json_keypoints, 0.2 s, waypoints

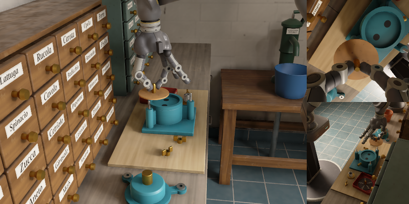R 638 48 1039, -3 -3 -100, -78 -63 4, 7, tips 0 -18 175, 30 100 175, 0 13 178, -30 104 173. Camera 394 1028 1453, 22 -88 -43, -97 -24 -2
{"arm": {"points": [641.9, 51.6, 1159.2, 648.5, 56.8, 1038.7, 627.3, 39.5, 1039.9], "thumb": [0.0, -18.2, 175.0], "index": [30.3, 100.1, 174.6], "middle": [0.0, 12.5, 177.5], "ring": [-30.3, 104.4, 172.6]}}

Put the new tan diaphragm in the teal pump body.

{"arm": {"points": [633.7, 4.6, 1152.5, 637.4, 7.8, 1032.2, 622.4, -5.4, 1033.1], "thumb": [0.0, -0.6, 167.4], "index": [30.3, 99.9, 174.7], "middle": [0.0, -16.0, 162.9], "ring": [-30.3, 108.8, 169.3]}}
